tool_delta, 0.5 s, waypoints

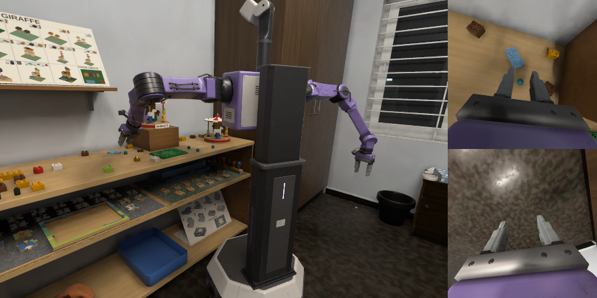R 867 468 1356, 0 100 0, -48 0 88, 60. L -511 274 1180, -54 75 39, 59 0 81, 34. Base. Camera 1120, 1 24 97, 100 -3 0

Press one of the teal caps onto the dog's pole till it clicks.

R500500500 L487501515500501500500
